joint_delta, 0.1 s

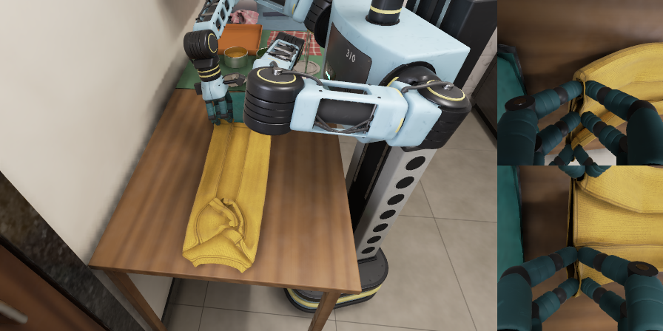R joints 111 47 -116 115 113 -70 -13, 392 -131 105, -16 18 -97, 32 94 12, 0, tips 18 -9 128, 19 5 126, -19 7 128, -19 -9 128. L joints 98 -6 -97 113 81 -90 11, 286 -91 105, 29 3 -96, 29 95 12, 0, tips 18 10 130, 19 -6 128, -19 -7 129, -19 8 129. Torso joints 645. Base. Camera 463 585 658, -13 -68 -72, -98 21 -2

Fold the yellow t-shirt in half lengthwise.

R515514509505513476494500t500519489i500475482m500470479r500530480 L510492523489518485494500t500490496i500513494m500514493r500485493 B500500500
